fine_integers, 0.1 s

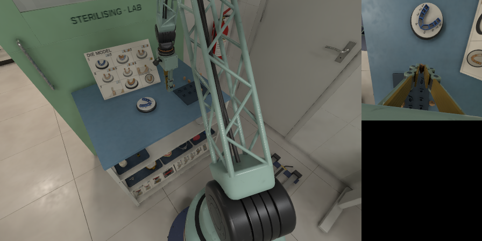R 777 -269 88, 0 -1 -100, 99 -12 1, 16. Base. Camera 42 165 761, 52 -38 -77, -58 -81 0
77696,-26947,8788,23411,20737,-94,1597,0,0,0

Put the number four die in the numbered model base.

77453,-21608,8936,22977,21451,7,886,0,0,-2
